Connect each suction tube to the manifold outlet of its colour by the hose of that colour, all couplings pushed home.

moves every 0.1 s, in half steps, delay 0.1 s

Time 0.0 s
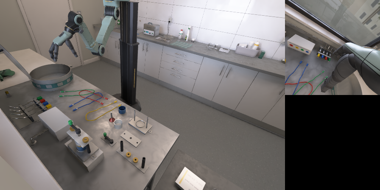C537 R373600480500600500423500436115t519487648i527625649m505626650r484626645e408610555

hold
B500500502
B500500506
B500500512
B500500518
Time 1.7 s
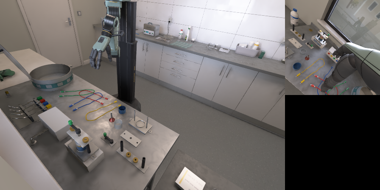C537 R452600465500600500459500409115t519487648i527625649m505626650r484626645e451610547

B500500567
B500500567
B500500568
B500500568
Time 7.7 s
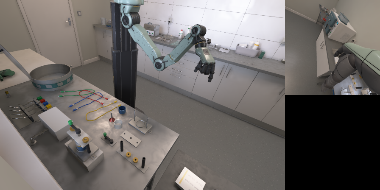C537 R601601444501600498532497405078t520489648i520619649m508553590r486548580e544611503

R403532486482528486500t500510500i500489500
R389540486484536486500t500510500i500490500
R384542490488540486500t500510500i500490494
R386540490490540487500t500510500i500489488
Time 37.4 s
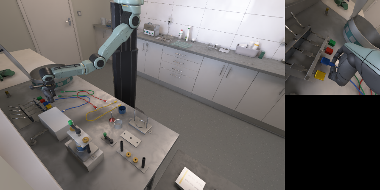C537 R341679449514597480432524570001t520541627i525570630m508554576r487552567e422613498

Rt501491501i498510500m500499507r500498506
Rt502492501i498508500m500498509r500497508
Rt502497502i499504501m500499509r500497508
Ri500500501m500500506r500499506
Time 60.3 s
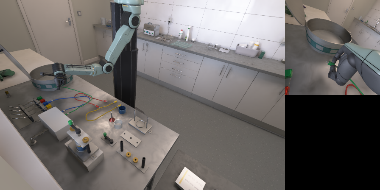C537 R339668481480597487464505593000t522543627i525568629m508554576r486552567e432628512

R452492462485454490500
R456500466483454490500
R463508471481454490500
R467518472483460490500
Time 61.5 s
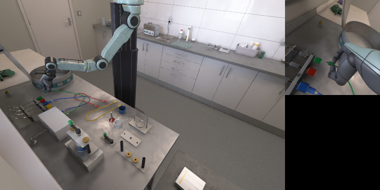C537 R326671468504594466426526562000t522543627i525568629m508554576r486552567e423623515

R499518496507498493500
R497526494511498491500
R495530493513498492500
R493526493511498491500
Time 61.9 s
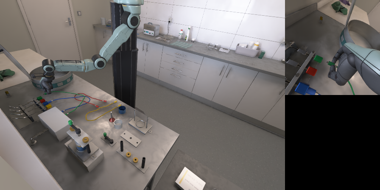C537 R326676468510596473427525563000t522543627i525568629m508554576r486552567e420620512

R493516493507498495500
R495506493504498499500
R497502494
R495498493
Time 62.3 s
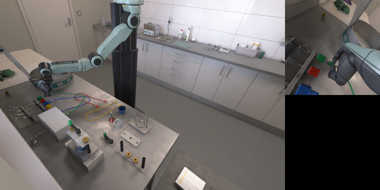C537 R324679466513597478427525563000t522543627i525568629m508554576r486552567e415614508

R495500493
R495500493
R495498493
R495498491500498500500
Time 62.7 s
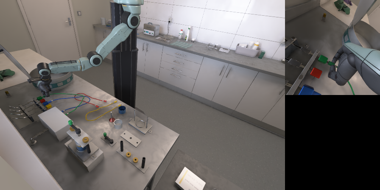C537 R323679465513597478427525563000t522543627i525568629m508554576r486552567e414612507

R496498487498496500500
R494498485498496502500
R494498485500496502500t506527484i506473480
R494498483500494502500
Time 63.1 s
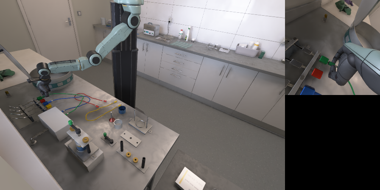C537 R322679464514597478425525562000t521543627i525568629m508554576r486552567e413610507

R493496479498494502500
R493496475498494502500
R491496473t506527483
R492496471500494500500
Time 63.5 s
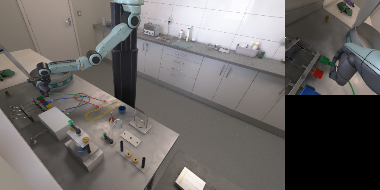C537 R322679464514596477424525560000t519544627i525568630m508554576r486552567e413610507

R492496469500492500500
hold
hold
hold
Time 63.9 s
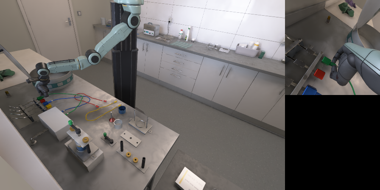C537 R321679462514596477423525558000t517545626i525568630m508554576r486552567e412608506

R500498484500500502500
R503498492500502500500
R504500499502504498500
R506500503502504498500
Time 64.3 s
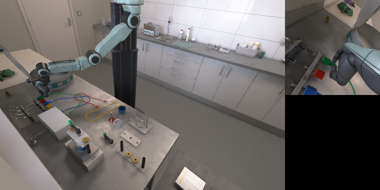C537 R321679463514596477424525560000t518544626i525568630m508554576r486552567e412609506

R508500503502502500500
hold
R506500501
R504500502
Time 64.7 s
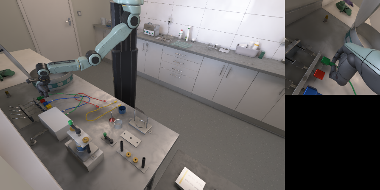C537 R322679463513597477426525562000t519544627i525568630m508554576r486552567e412609506

R502498500500500500500 B500500500
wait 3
R502498500
hold
hold
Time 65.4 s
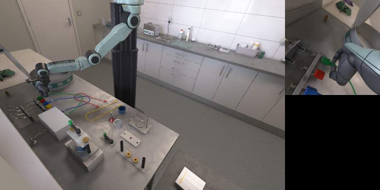C537 R322679463513596477426525562000t518544627i525568630m508554576r486552567e412609506

hold
Rt507526484i505474482
Rt503513493i502486492
R504500502t501500500i500499500
R505502505500498500500t500499500i501500500
Ri500500499
R504500502t500500499i500500499
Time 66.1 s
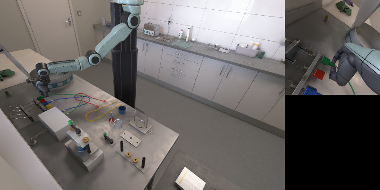C537 R322679463513597477425525562001t519541627i525570631m508554576r486552567e413610506

Ri500501499
Rt500495500i499505500m500500501r500499501
Rt502491502i498509500m500499507r500498506
Rt503492501r501497509
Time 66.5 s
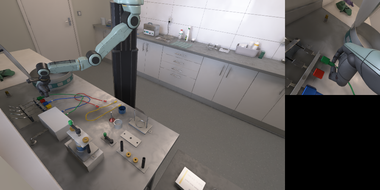C537 R322679463514596478425525562004t519540627i525572630m508554576r486551567e413610506

Rt503497501i499504500m499500507r501498508
Rm499500507r500499506
Ri500499500m500500506r500500504
Rt500501500
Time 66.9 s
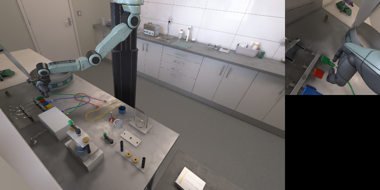C537 R322679463513596477425525562013t522533628i523579630m508553585r487548577e413610506

R502500502m500500502
hold
hold
R500494502
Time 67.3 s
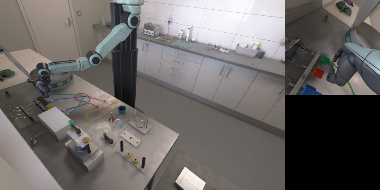C537 R322679463513596477425525562012t522534629i523578630m508552589r487548579e413611507

R500488504
R501480508
R501474510
R511470507500490500500
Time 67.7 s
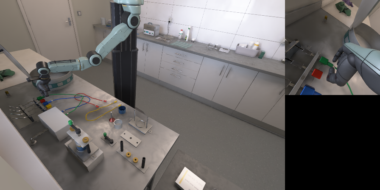C537 R322676465513597477425525562012t522534629i523578630m508552589r487548579e414612508

R528468503500478502500
R540466501501470504500
R555474497501464506500
R565484494500458504500
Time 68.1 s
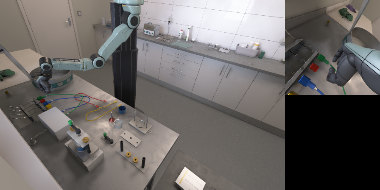C537 R329668465514597480415522547012t522534628i523578630m508552589r487548579e423622512

R578490491498454504500
R590494487497452506500
R600498486499450506500
R603500484499446506500
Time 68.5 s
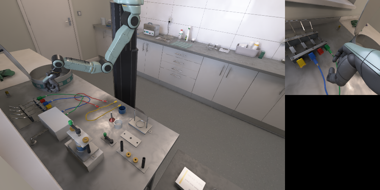C537 R344666464516597484404519519012t522534628i523578630m508552589r487548579e434631517

R605504485499444506500
R609506485497444506500
R615506484497444506500
R613506486497444506500
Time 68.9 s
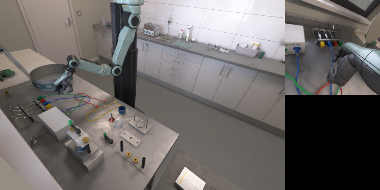C537 R368667462515598490403513479012t522534628i523578630m508552589r487548579e450641526

R611506485497444506500
R610510487497444506500
R608516487497444508500
R602524488497446508500
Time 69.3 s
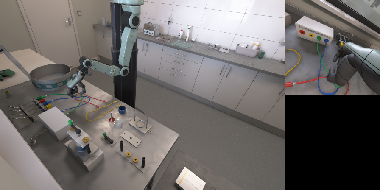C537 R395668459511599495423505436012t522534628i523578630m508552589r487548579e469647538

R592532489497448508500
R574536491497456506500
R551532494498468504500
R525520495498482500500
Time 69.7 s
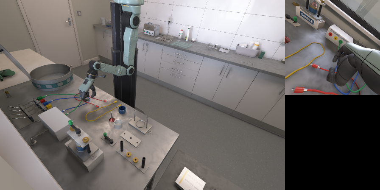C537 R413675457506600497450500413012t522534628i523578630m508552589r487548579e477648546

hold
R500500500
hold
hold
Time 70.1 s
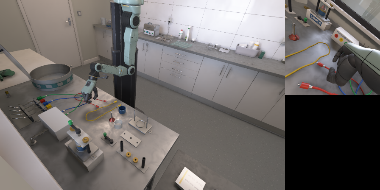C537 R415677457506600497455500411012t522534628i523578630m508552589r487548579e477648546

R509510495500498500500
R517518490
R524526487502496500500
R526530487502494500500
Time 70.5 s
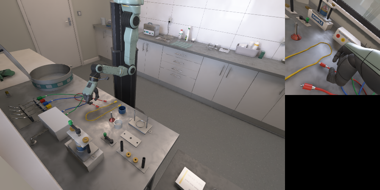C537 R417679455507600497456500410012t522534628i523578630m508552589r487548579e478648546

R522528489
R515524494498498500500
R506520497498498500500
R502518498
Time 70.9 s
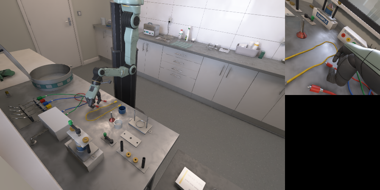C537 R422685453507600497459500409012t522534628i523578630m508552589r487548579e480648548

R502514500
R500512500
R500510500
R500510502
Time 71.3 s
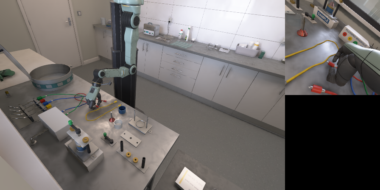C537 R422689453507600497459500409012t522534628i523578630m508552589r487548579e480648549

R500508502
Ri500500501
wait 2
Rt500502501i500498501
Rt500504501i500496501
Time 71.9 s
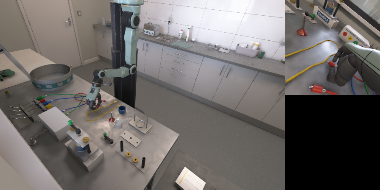C537 R422689453506600497459500409011t522535628i524578630m508552589r487548579e481648549

hold
Rt500503500i500496500
Ri500495500
hold
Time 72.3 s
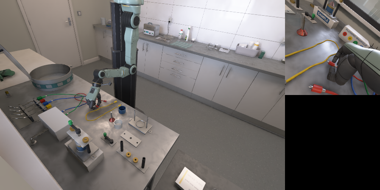C537 R422689453506600497459500409006t522538629i524574630m508552589r487548579e481648549

Rt500502501i500496501
Ri500496501
Rt501503498i501496498
Rt502515491i503486491m500500497r500500497
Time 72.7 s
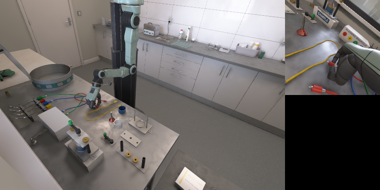C537 R422689453506600497459500409002t522540629i524570631m508552589r487548579e481648549

Rt504526484i505477483m500500496r500500496
Rt504528483i505475483m500500496
Rt505528483i506474483m500500496r500500497
Rt505528484m500500496r500500497
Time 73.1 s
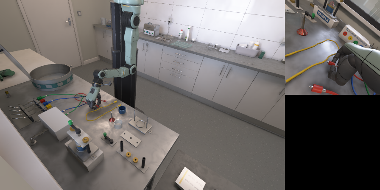C537 R422689453506600497459500409000t521543626i525568628m508553585r487548576e481648549

Rm500500496r500500497
Rm500500496r500501497
hold
Rt507528483m500500497r500501497
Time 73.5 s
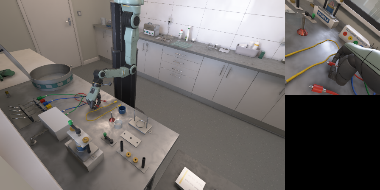C537 R422689453507600497459500409000t520543627i525568629m508553580r487549572e481648549

hold
Rm500501497r500501497
R500500500
R500494500
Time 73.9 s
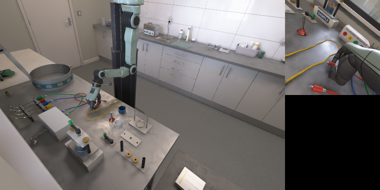C537 R422689453506600497459500409000t521543627i525568629m508553577r487550569e481648549

R498482500r500501499
R494468499
R482452502
R463434504
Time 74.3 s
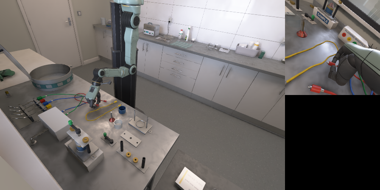C537 R421686453506600497459500409000t521543627i525568629m508554576r487551567e480648548

R446424510502506498500
R437426522503518494500
R433442534505530491500
R434460544508542487500
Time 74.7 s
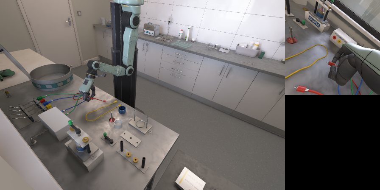C537 R409668457509600497450502413000t521543627i525568629m508554576r487551567e470647540

R438476549506550485500
R439482551506552487500
R439484551505552489500
R440484549505552491500
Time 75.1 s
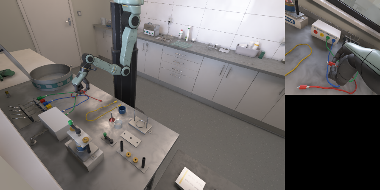C537 R395663468519598496423512438000t521543627i525568629m508554576r487551567e464646537

R442484549505552491500
R443484551505552493500
R441490537503552494500
R440498513502552498500
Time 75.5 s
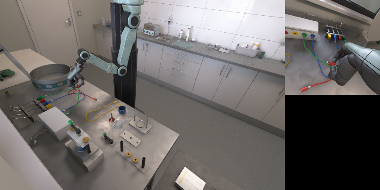C537 R382659478523597489406520474000t521543627i525568629m508554576r487551567e457644534

R439506488502552500500
R437514470502552502500
R436518460500552504500
R437520458499552508500
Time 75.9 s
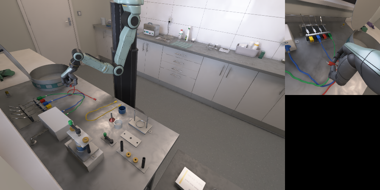C537 R370661476519596482403521509000t521543627i525568629m508554576r487551567e451642529

R439518458499552510500
R439518458497552512500t508528482
R432522461497548512500
R423526468499540510500
